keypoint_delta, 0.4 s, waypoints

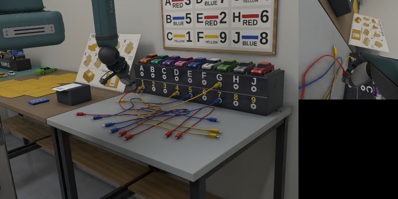R -77 345 1322, 58 81 12, -21 0 98, 0, tips 15 36 124, 16 58 126, 6 44 64. Base. Camera 407, -2 28 96, 100 7 0

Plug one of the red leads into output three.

R500492500500501500500501500t501512496i502486495m500500499 B500500500
